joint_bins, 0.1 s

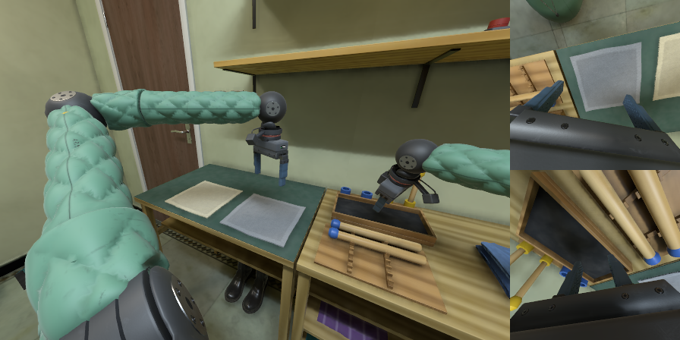R joints 103 9 -93 91 88 -70 -1, 776 258 118, 28 28 -92, -96 12 -25, 47. L joints 19 113 -3 128 117 -90 34, 480 498 215, 0 0 -100, 0 100 0, 110. Torso joints 455. Base. Camera 115 80 452, 55 75 -37, 80 -60 0

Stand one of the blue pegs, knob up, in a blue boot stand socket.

132 125 126 128 134 120 122 108 128 128 128 128 128 128 128 255 128 128 128 128
